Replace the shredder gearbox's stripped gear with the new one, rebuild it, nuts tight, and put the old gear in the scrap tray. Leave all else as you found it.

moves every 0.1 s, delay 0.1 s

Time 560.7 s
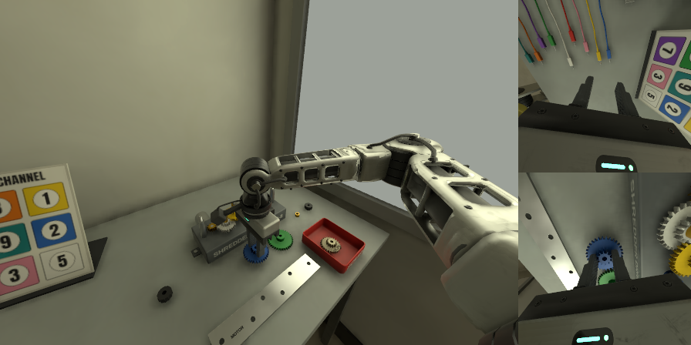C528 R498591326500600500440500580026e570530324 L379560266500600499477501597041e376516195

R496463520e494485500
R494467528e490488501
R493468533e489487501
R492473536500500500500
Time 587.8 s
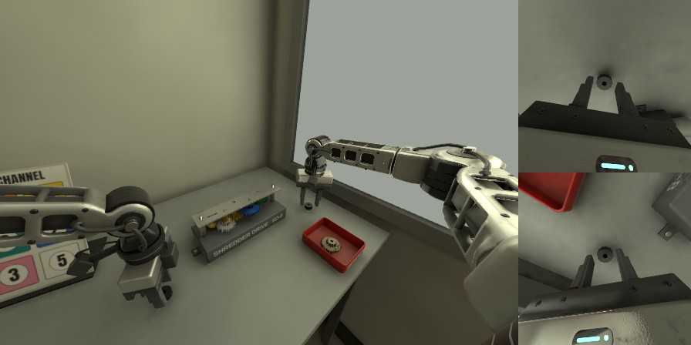C528 R546599375500600500401500514041e588537316 L449599303500600499478501598041e400515260

hold
R500500500
L500500500
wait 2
R500500500500500500460 L500500500500500500460
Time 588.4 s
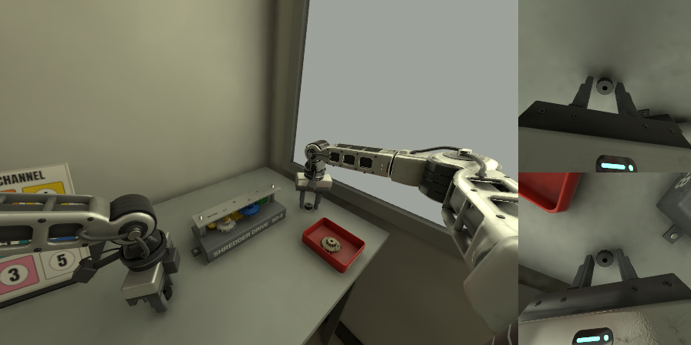C528 R546601375500600500401500513041e588537317 L449601302500600499478501598041e400515260

hold
hold
hold
R500496500 L500496500
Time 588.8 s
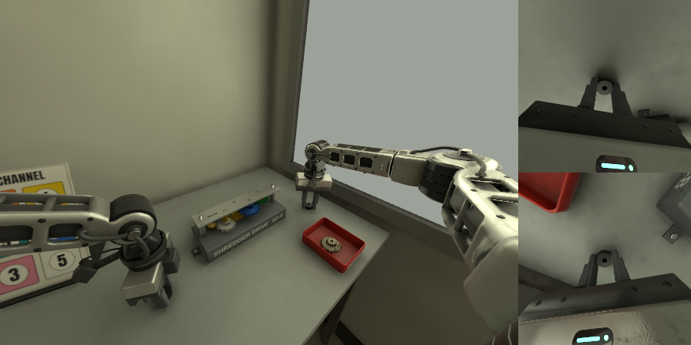C528 R546601375500600500401500514026e588537317 L449601302500600499478501598026e400515260

R500488500 L500488500
R496476500500498500500 L502475504500499500500
R491463500500494500500 L504463510500497500500
R481458499500488500500 L508460519500494500500
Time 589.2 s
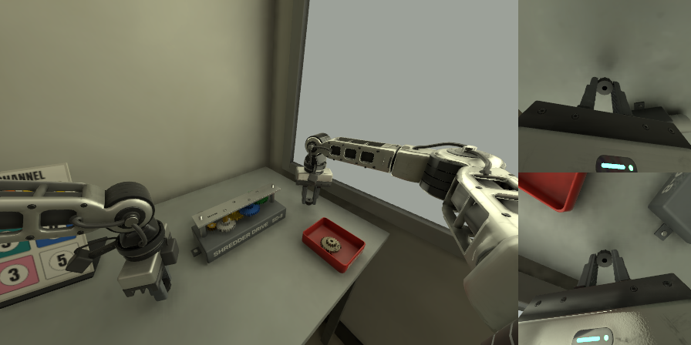C528 R545593375500600500401500511026e588535317 L450593304500600500477500597026e400512259

R470461498500481500500 L513463529500491500500
R463466498499476499500e475483511 L517467536500489500500
R461468498499475499500 L518469538500488500500
R458473498500473500500 L518474539501487500500
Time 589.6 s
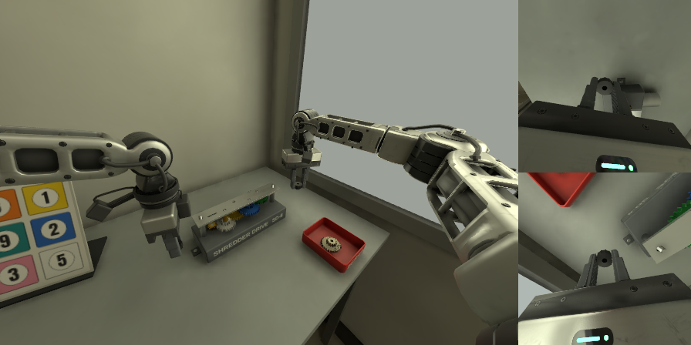C528 R529574374501600500403501476026e577527321 L457575319500600499461501592026e412506265

R454483498500470501500 L518481541501486500500
R459493498500473500500 L516490536500488500500
R471499498500480500500 L512497527500491500500
R483500499500488500500 L507500517501495500500
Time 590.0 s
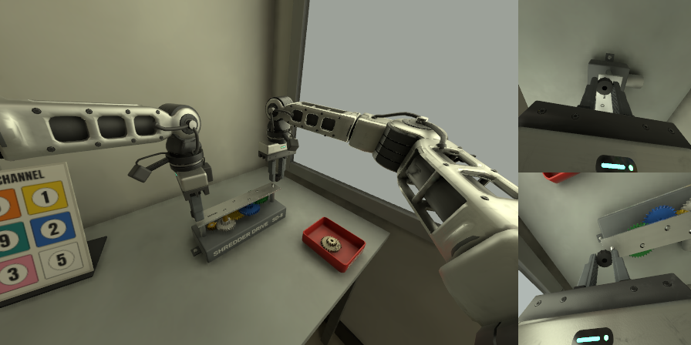C528 R512570373501600500419501441026e565524325 L464570334500600499446501584026e427509273

R492500500 L503501508
R497500500 L500501503
R499500500
hold
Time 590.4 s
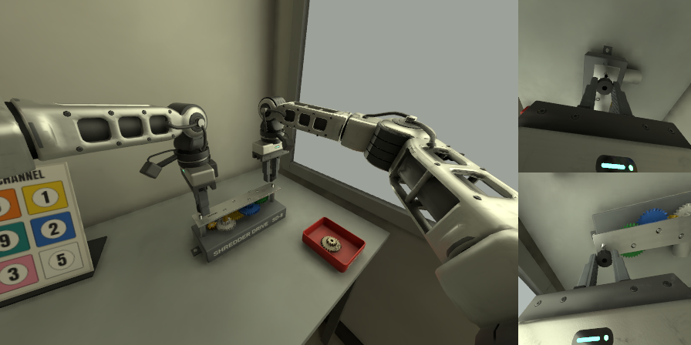C528 R510570373501600500422501438026e563524326 L465570336501600500445501583026e429510274

L500500500
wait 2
R503503496 L496502497
R505506492 L493505495
R504508494 L494508496
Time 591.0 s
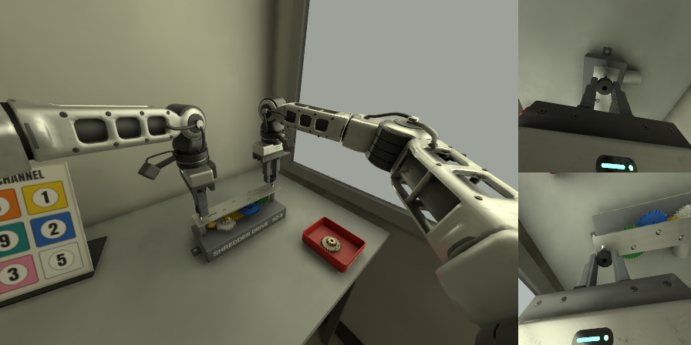C528 R511571372501600500421501438026e565525325 L464571335500600500445501583026e427510273

R502509498 L498509499
R501506500 L500506500
R500502500
hold
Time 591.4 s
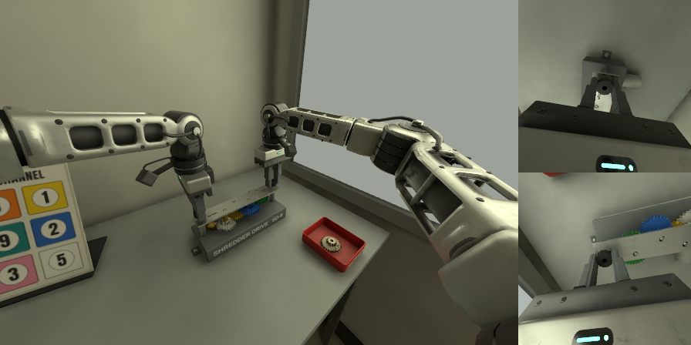C528 R511573371501600500421501438026e566526325 L463573335500600500445501583026e426511273

hold
R500501500500525500500 L500501500500524500500
R500501500500549500500 L500501500500548500500
R500501500500558500500 L500501500500557500500
R500501500500559500500 L500501500500558500500
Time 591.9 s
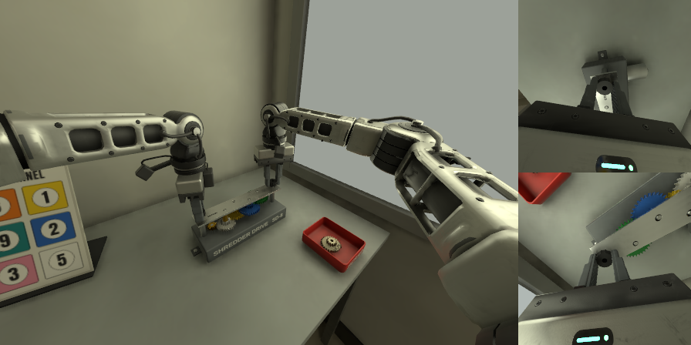C528 R512573371501600500400500492025e566526325 L463574335500600500498500600026e425513274

R500501500500559500500e500497500 L500501500500558500500
R500501500500559500500 L500501501499558500500
R500501500500559500500 L500501501499558501500
R500501500500559500500 L500500501500558501500
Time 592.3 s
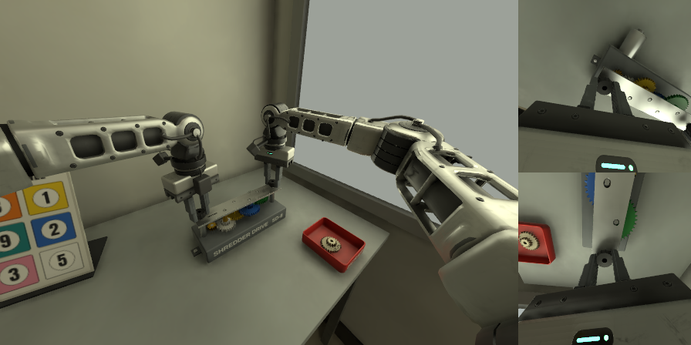C528 R512574371500600499431500572025e566526325 L463574335500600500576500566026e424516274

R500501500500559499500 L500500501500558500500
R500501500500559499500 L500500501499558500500
R500501500500559500500e500496500 L500500501500558501500
R500501500500559500500 L501500501500558501500
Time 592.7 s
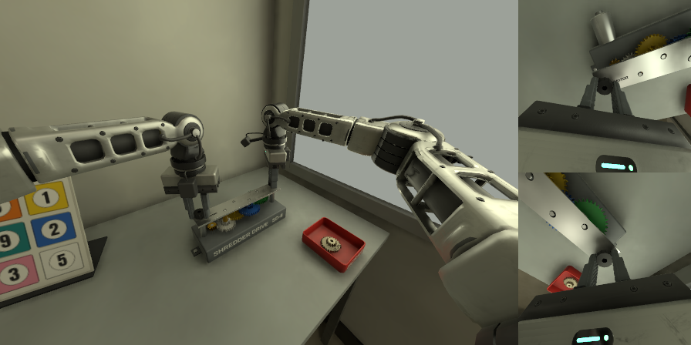C528 R512574371500600500512500599025e567525325 L463574334500600500599500484026e423518274

R500501500500559500500 L501500501500558501500
R500501500500559500500 L501500501500558501500
R500501500500559500500 L501500501500558501500
R500501500500560500500 L501500501500558501500
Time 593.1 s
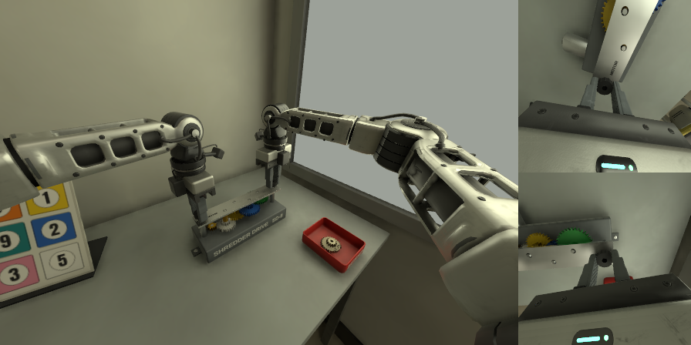C528 R512574371499600500585500553025e567525325 L463574334500600500551500414026e422521275

R500501500499560500500e500496499 L501500501500558500500
R500501500499559500500 L501500501500558500500
R500501500500559500500 L501500501500558500500
R500501500500559500500 L501500501500558500500
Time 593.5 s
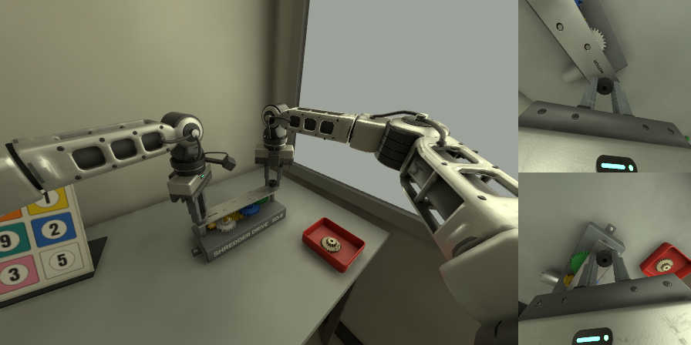C528 R512574371500600501594501467025e567523325 L463574335500600500467500405026e422523275

R500501500500559500500 L501500501500558500500
R500501500500559500500 L501500501500558501500
R500501500500559500500e500496499 L501500500500558501500
R500501500500559500500 L501500500499558501500
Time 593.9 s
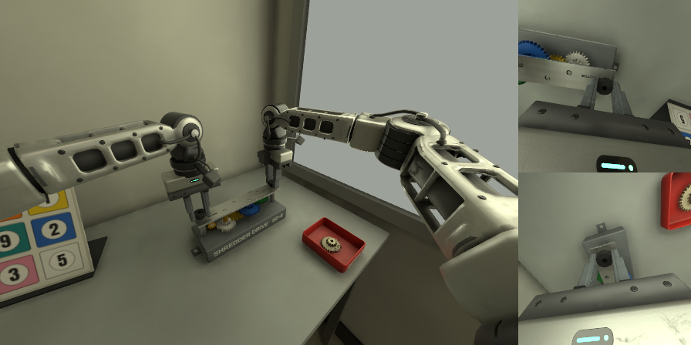C528 R512574371500600501534501406025e567522324 L463574335501600501407501464026e422524275

R500501500500559500500 L501500500499558501500
R500501500500555500500 L501500500499554501500
R500501500500535500500 L501500500500534500500
L501500500500513500500
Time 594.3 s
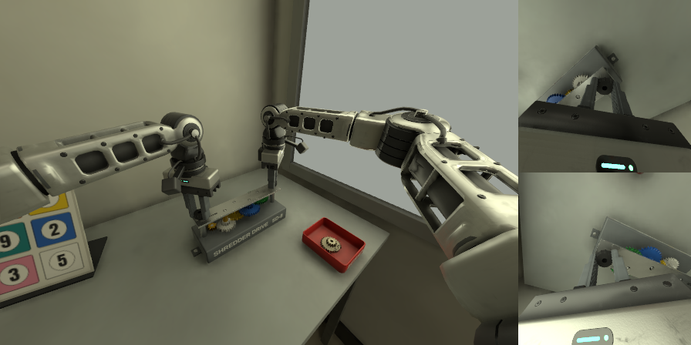C528 R511574371500600500462501407025e566522324 L463574334501600500406501535026e422525275

R500501500500502500500
hold
R500501500500499500511 L501500500500499500511
R500501500500498500500 L501500500500498500500
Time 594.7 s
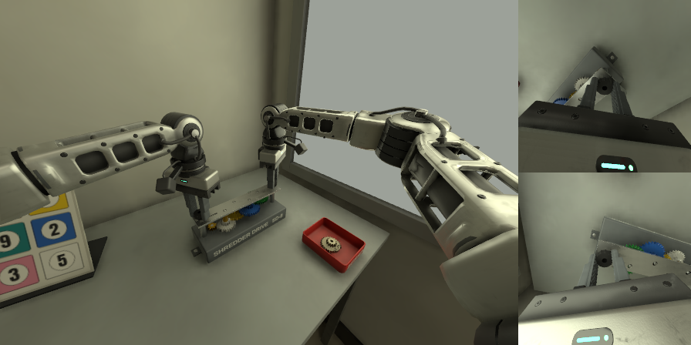C528 R511574371500600500460501408031e566522324 L463574334501600500407501537036e422525275

R500501500500493500500 L500500500500493500500
R500500500500473500500 L499500500500473500500
R500500500500452500500e500499500 L500500500500452500500e501494499
R500500501500442500500 L500500500500443500500
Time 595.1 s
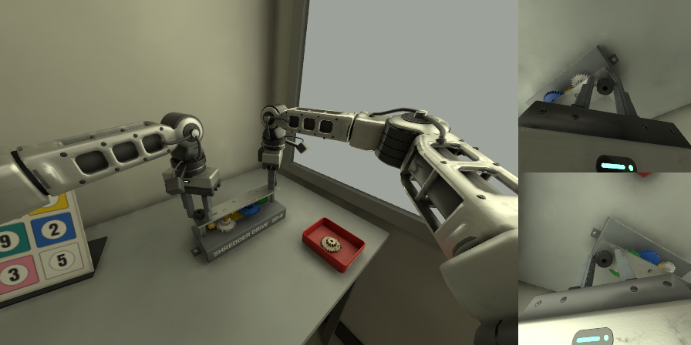C528 R512574371500600500498500400036e567522324 L463574334501600500400501498037e422524275

R500499500500441500500 L500500500500442500500
R500500500500441500500 L500500501500442500500
R500500500500441500500 L500500501501441500500
R500500500500441500500 L500500500501441500500
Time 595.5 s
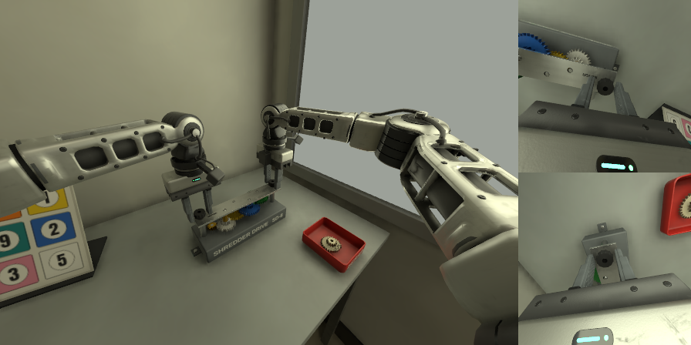C528 R511574371500600500577500436036e567523325 L463574335500600500438501422037e422522275

R500500500500440500500 L499500499500442500500
R500500500500440500500 L499500500500442500500
R500500500500441500500e500499500 L500500500500441500500
R500500500500441500500 L500500500501441500500
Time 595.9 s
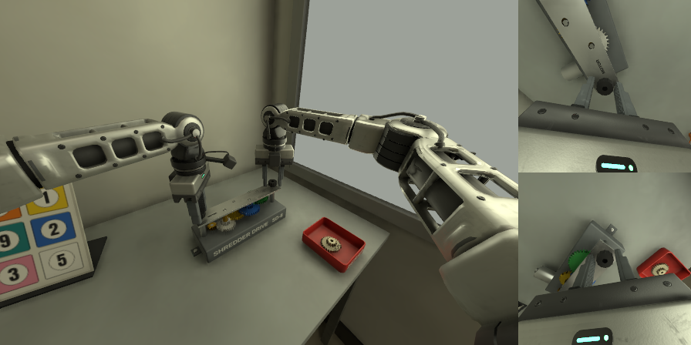C528 R511574371500600500598500520036e567524325 L463574335500600500521500402037e422521275

R500500500500441500500 L500500500501441500500
R500500500500441500500 L500500500500442500500
R500500500500441500500 L500500500500442500500
R500500500500441500500 L500500500501441500500e502492499
